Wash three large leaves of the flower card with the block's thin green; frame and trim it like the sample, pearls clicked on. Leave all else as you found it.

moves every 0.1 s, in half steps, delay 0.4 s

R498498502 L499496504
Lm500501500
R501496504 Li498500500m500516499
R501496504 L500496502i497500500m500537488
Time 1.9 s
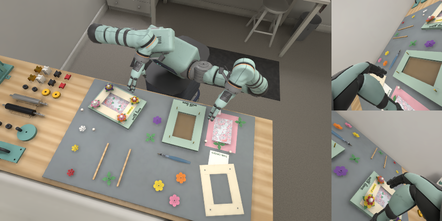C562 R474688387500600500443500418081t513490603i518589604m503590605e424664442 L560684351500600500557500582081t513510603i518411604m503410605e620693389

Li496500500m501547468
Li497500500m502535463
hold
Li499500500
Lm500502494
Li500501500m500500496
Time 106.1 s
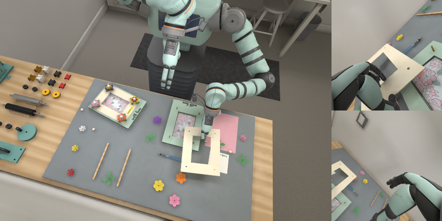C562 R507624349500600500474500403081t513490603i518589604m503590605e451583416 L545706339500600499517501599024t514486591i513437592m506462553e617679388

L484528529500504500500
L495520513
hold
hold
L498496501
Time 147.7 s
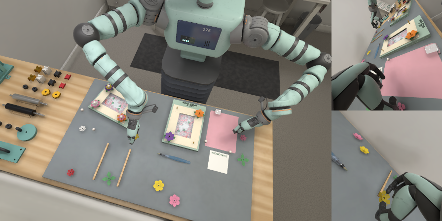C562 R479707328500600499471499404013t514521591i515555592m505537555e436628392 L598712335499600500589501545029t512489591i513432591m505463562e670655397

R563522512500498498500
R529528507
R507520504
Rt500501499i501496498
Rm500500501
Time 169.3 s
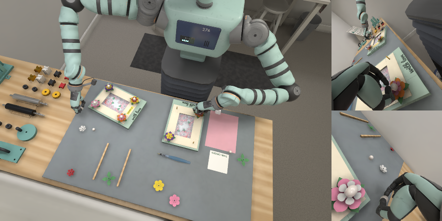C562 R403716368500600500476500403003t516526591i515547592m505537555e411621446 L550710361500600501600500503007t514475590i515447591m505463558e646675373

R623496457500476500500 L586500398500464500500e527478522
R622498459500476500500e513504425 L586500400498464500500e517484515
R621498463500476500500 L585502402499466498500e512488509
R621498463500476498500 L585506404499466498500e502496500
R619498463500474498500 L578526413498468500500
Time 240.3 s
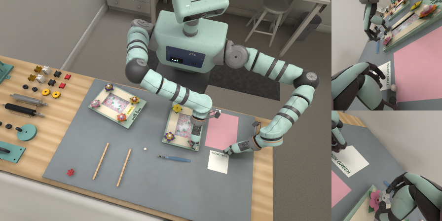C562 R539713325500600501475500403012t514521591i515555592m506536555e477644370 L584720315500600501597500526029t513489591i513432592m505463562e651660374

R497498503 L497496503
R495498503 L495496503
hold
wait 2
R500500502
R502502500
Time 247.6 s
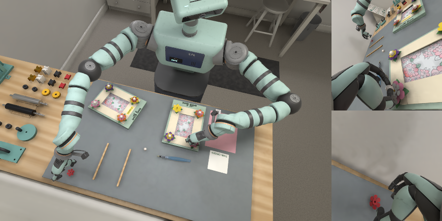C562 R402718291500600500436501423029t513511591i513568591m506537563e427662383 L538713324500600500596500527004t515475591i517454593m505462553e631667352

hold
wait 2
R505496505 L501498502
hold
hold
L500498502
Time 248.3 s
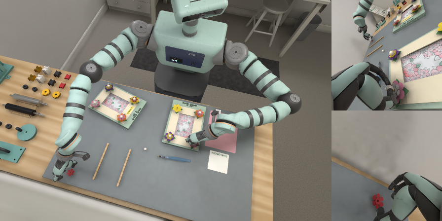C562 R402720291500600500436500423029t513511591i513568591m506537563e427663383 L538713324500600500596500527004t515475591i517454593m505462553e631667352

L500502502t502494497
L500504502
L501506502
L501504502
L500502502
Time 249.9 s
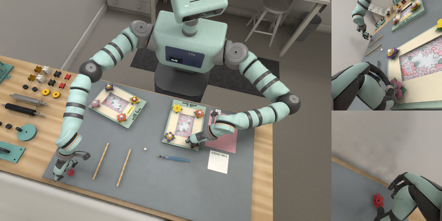C562 R402720291500600500436500423029t513511591i513568591m506537563e427662383 L538716324500600500596500527005t516475591i517454592m505462553e631669352

Lt498497499i498496499m500501506
Li498499499m500500505
Lm500500504
hold
L501496504t500498500i500503500
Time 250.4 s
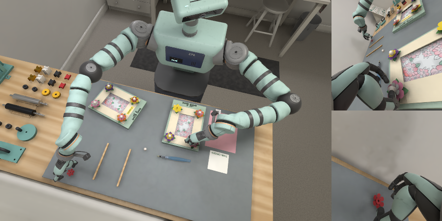C562 R402719291500600500436500423029t513511591i513568591m506537563e427662383 L538713324500600500596500527012t516479591i516446592m505463557e631667352

L503496503t500495500i500505500
L505498503
L505500503i500505500
Li500505500
Lt500499500i500505500
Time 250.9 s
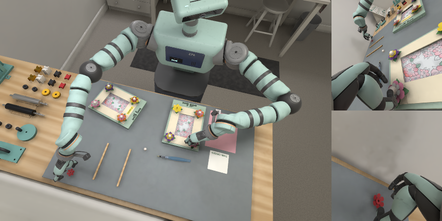C562 R402720291500600500436500423029t513511591i513568591m506537563e427662383 L538713324500600500596500527008t514476590i515447592m505464562e631667352

Lt500498500i501505500
L500500502t500497500i501504499
L500502502t500496500
L501506502t500496500i500502500
L501510502t500496500
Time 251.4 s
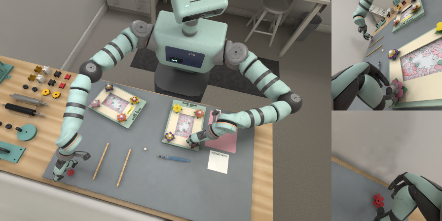C562 R402720291500600500436500423029t513511591i513568591m506537563e427662383 L539713324500600500596500527000t514471590i516454592m506464562e632667352

L501512502
L500516500t501497501
L500516500
Lt501497501
hold
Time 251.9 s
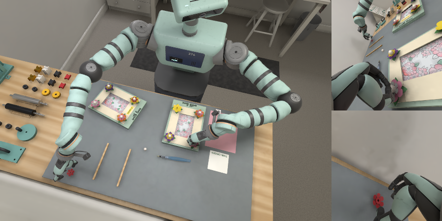C562 R402719292500600500436500423029t513511591i513568591m506537563e427663383 L539714324500600500596500527000t514468590i516458591m506464562e632668352

Lt501499500i500502500
R502496500 L502518500t502492496i501508496m500500498
L502522500t503486492i503512492m500500497
L501526502t503485492i502513492
L501526502i502513492m500500497
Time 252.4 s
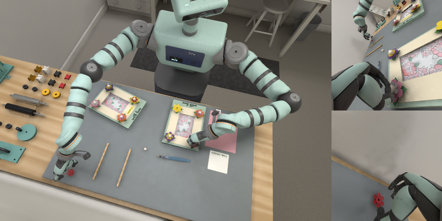C562 R402720292500600500436500423029t513511591i513568591m506537563e428663383 L539714324500600500596500527000t514467590i516458590m506464562e631668352

hold
Lm500500497
hold
R500500500t500503499i500497500 Li502512493m500500497
R502512500t501506499i501495500
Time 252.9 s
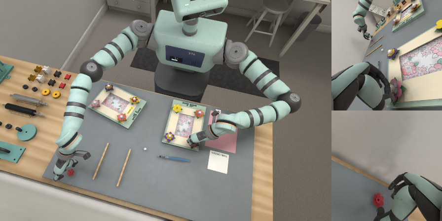C562 R402719292500600500436500423029t513511591i513568591m506537563e428663383 L539715324499600499596501527000t514468587i517459588m506463558e631668352

R504522501500500498500 Lm500500498
R502522500i501495500 Lm500499498
R502516500t500502500i500495500
R502508500i500495500
Rt499496500i500495500
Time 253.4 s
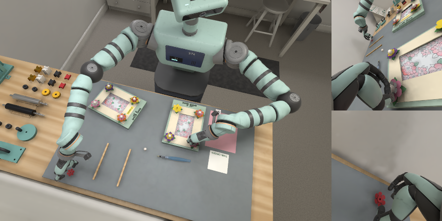C562 R403722292500600500436500423023t513515590i514564591m506537563e428665382 L539715324499600499596501527000t514468587i517459588m506463554e631669352

Rt500496500i501495500
Ri501495500
Rt500498500i501496500
Ri500496500 L502524500
Ri500496500
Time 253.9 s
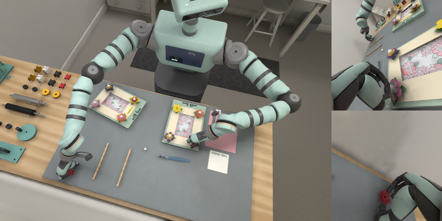C562 R403725292501600500436501423020t513514590i514557591m506537563e428666382 L539715324499600499596501527000t514468587i517459588m506462553e631669352

Ri500496500
Rt500499500i501496500
Ri501496500
Ri501496500
Ri500496500
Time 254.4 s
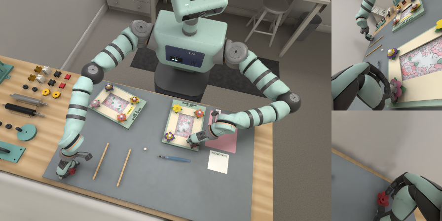C562 R403725292501600500436501423019t513512590i515550591m506537563e428666382 L539715324499600499596501527000t514468587i517459588m506462553e631669352

Rt500501500i499500500
Rt500504500i500498498m500500498
R500500498m500500497
R501500496t500504499i501496498
Rm500500497
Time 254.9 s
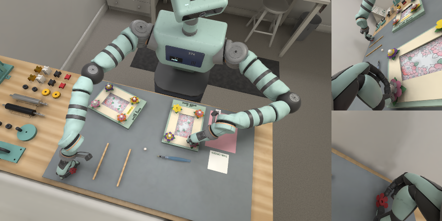C562 R403725292501600500436501423018t513511591i515546592m506537563e428666382 L539715324499600499596501527000t514468587i517459588m506462553e631669352

hold
Rt499502499m500500497
Rt499501499i500496498
hold
R502498500
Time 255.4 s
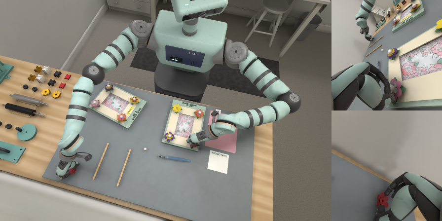C562 R403725292501600500436501423016t514513591i516548592m506537558e429666382 L539715324499600499596501527000t514468587i517459588m506462553e631669352

hold
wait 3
R500484500 L504504501t503487495i502510495m500500501
R502468500 L502486500t501498500i499498500m500501504
R515446508500498500500 L494476501t500510502i497485502m500501507
R530428522500496500500 L487470503500504500500t500515502i497481502m500501505
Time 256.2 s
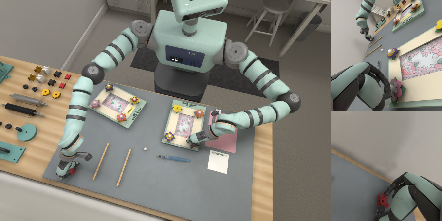C562 R403725292501600500436501423017t513513591i515548592m506537557e429666382 L539715324499600499596501527000t514468587i517459588m506462553e631669352

R557434545500494500500 L485470504i498484502
R584450562500492500500 L485476504500504500500t500509502m500500504
R598470569500490500500 L487488501500504500500t500504500
R604488571502488499500i501496498 L490496498
R607498569502488499500t500502499i501495498 L486498499500504500500
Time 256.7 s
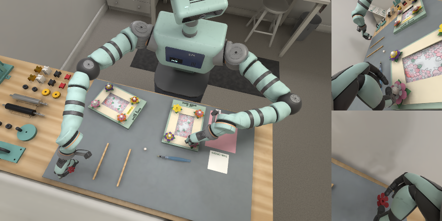C562 R407712294500600500438500422017t513513591i515548592m506537557e422653389 L537710324500600500597500525011t514477590i514444591m506464559e629666351

R607500569502490499500m500500499 L482498500500506502500
R604500571502490499500 L480496499500506502500
R606500571502488499500 L477496501498506500500
R607500569502488499500i501495497 L475496500498506500500
R605500569502488499500 L471496499500508500500
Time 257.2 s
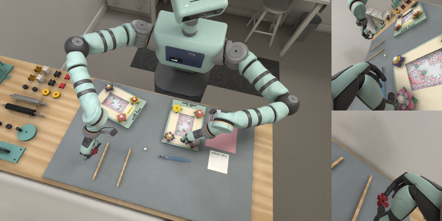C562 R435707312499600499446499416017t513513591i515548592m506537556e416642399 L533708324500600500598500522019t514483590i514439591m506464562e626666348

R607500569502488499500 L466496498500510500500
R607500569502490499500 L460496496500510500500
R607500569502490499500 L450496496500512500500
R606500571502488499500 L437498495500516500500
R606500571502488500500 L423500494500520502500
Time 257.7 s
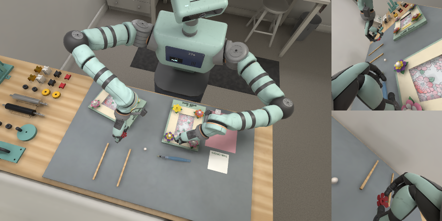C562 R463707331500600499455499410017t513513591i516548592m506537556e420637397 L526707323500600500599500515019t514483590i514439591m506464562e618667344

R607498569500488500500 L411500493498524501500
R607500569500488498500 L403504493498526501500
R607500569502490499500 L399512492498526501500
R599506567502490499500e597510456 L407526492498524500500
R588514561502490499500 L421538493498520500500
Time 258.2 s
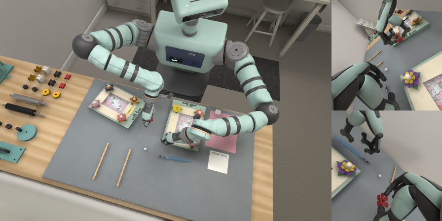C562 R492707350499600499465499406017t513513591i516548592m506537556e436632385 L508707321500600501600500499019t514483590i514439591m506464562e598670339

R560524539 L449546498500512502500
R530530520500496500500 L479544501498506501500
R510520509 L496526499498502501500
hold
hold
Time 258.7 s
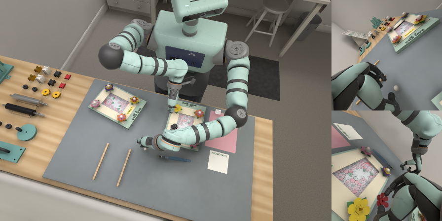C562 R518709367500600500474499403017t513513591i516548592m506537556e462633375 L484714318501600501597499477019t514483590i514439591m506464562e571676340

R500498502
hold
hold
R500502502
R499504504
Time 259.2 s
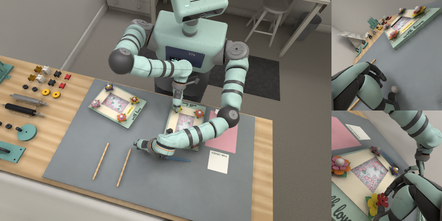C562 R520713368500600499475499403017t513513591i516548592m506537556e464635373 L482719318500600500597500475019t514483590i514439591m506464562e570678341

R499506504
R500506502
R500506502
R500506502
hold
hold
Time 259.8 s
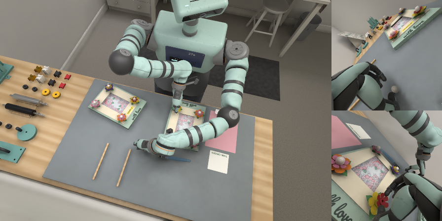C562 R520715369500600499475499403017t513513591i516548592m506537556e464636373 L482719318500600500597500475019t514483590i514439591m506464562e570678341

hold
hold
hold
R499496504
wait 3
L501510506t500495500i500505500
L502522507
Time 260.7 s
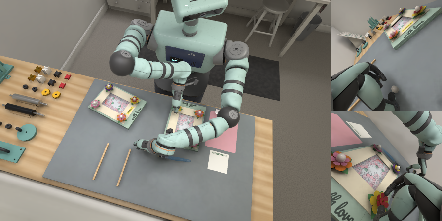C562 R520716369500600499475499403017t513513591i516547592m506537556e464637373 L482719318500600500597500475019t514483590i514439591m506464562e570678341

L503522505i500505500
L501514504i500505500
L499506504t500498500i500505500
Li501505500
Lt501497500i501505500
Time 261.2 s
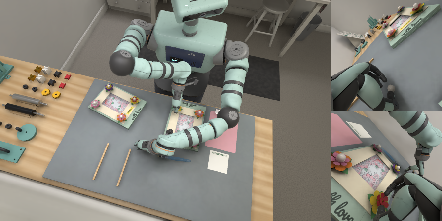C562 R520716369500600500475499403017t513513591i516547592m506537556e464637373 L483723318500600500597500475012t514478590i514443591m506464562e571681341

Rt499503499m500500499 Lt501497500i501505500
Lt500496500i500505500
Li500505500
Lt500501500i500501500
Lt501497498i501504497m500500499
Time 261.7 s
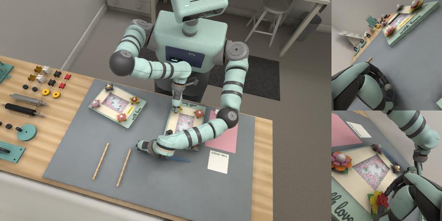C562 R520716369500600500475499403017t513513591i516548592m506537555e464637373 L482725318500600500597500475005t515475590i516451592m506464562e570682341

Lt501492496i502507495m500500497
Lt501489495i502509494
L501498502t501491495i501508495m500500497
Lt501493497i500506497m500500497
Rt499502499i501496498 Lt502494498
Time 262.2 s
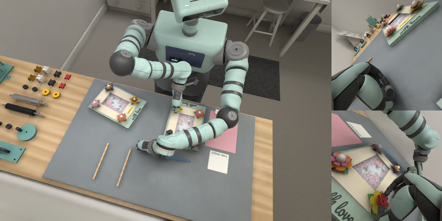C562 R520716369500600500475499403016t513513591i516548592m506537555e464637373 L482725318500600500597500475004t515475591i516453592m506464561e570681341

R500502502t500501500i500499500 L500494502m500500497
R500506502t500499500i500501500 L500492502t502493497
Rt500498500 L500488502m500500497
Rt499497500i500502500 L501486502
Rt499496500i499506500m500500502 L501486504
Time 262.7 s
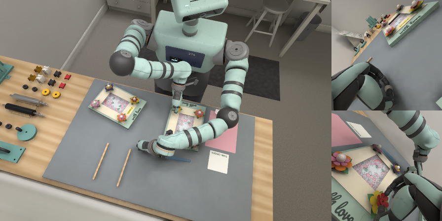C562 R520716369500600499475499403016t513514591i516548592m506537555e464637373 L483724318500600500597500475003t514474591i516453592m506464557e570681341

R501492502t500492505i498517499m500500504 L501486504m500499499
R500470502t500489510i497521502m500500505 L501486502
R491444496t500486512i498521507m499500505 L501486502
R462428480500496500500t502491508 L502484507
R430426465500492500500t500497503m500500502 L504484509
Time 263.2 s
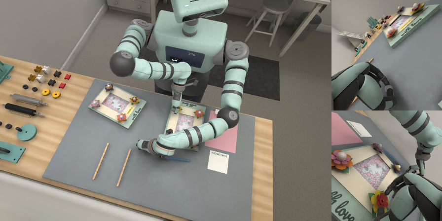C562 R520716369500600500475499403025t512508593i515556592m506537557e465637373 L483722319500600500597500475004t515474591i516453592m506463554e571680341

R405448450500492500500t500502499e362494559 L502486507
R393474441500490500500t498503497m500500501e365516566 L502486509
R384490443500488500500t498504495 L504482509
R379494454500488500500t500503495 L508476510
R377496472500486502500t501502497 L511470515e512482495
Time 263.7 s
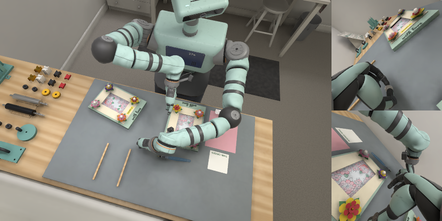C562 R506701361500600500480500402047t513497604i513577599m505537562e442629384 L483718319500600500597500475004t515474591i516453592m506463553e572678340

R373496490500484502500t501502498 L517464523
R372496510500484500500t500501499 L541462553i501507496m500499499
R374498527500484500500 L563462587t501491496i501508496
R385496540500486502500 L575474605t501489495i502509495
R400494548500488502500 L580488610t501488494i502511494
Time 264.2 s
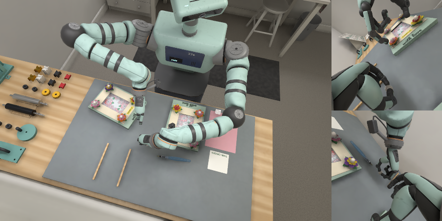C562 R472700350500600501493501400042t513502599i513577599m505537562e411636411 L485712323500600500597500475004t515474591i516453592m506463553e576674339

R424496541500490502500 L580496610t502487493i502512493
R448498528500492502500 L579500608t503486493i502513492
R476498515 L576506603
L568512593
L548524563
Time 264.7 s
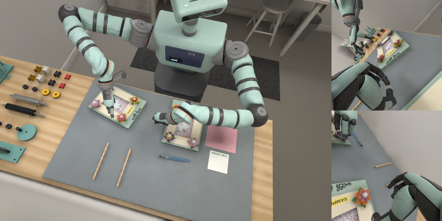C562 R442699360501600500507500400042t513502598i513577599m505537562e402641445 L505707350499600499597500476004t513474591i518453592m506462552e600670339

L524532535
L511520515
L503504505t502489495i502509494
Lt502493496i501506496
R501496502 L501498502
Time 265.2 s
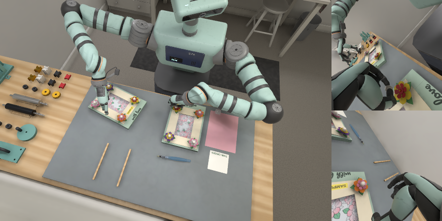C562 R439700362500600500508500400042t512502598i513577599m505537562e402642449 L519712370500600499597500476004t514474591i515453593m506462552e611671342

hold
hold
L502498500
hold
L504498501
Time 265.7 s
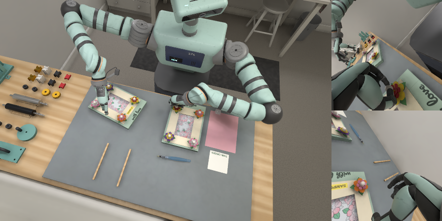C562 R439699362500600500508500400042t512502598i513577599m505537562e402642449 L520713371500600500597500475004t515474591i515453592m506462552e612672342

hold
hold
hold
L501500502
L503502505
L503504505
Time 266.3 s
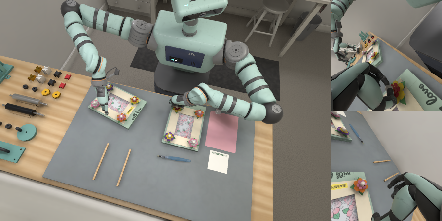C562 R439699362500600500508500400042t512502598i513577599m505537562e402642449 L520713371500600500597500475004t515474591i515453592m506462552e612672342

L501506502
L502506500
L502504500
hold
L501498502
Lt500493497i502507496
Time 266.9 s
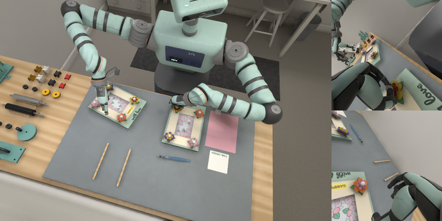C562 R439699362500600500508500400042t512502598i513577599m505537562e402642449 L520715371500600500597500475004t515474591i515453592m506462552e612673342

hold
Lt500494498i501506497
L501500502t500498499i499502499
Lt500501500i499499500
Lt500502500i499498500
